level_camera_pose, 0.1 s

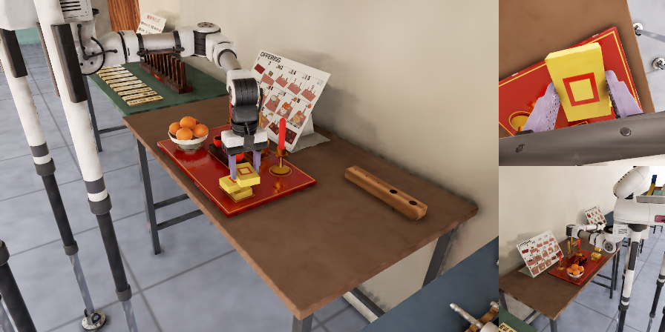R -8 520 865, 1 100 0, -93 1 -36, 54. Base. Camera 631, 0 50 87, 100 -1 0
R498630466501600500407501464054 B500500500

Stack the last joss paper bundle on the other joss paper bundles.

R494630475500600500413500451044
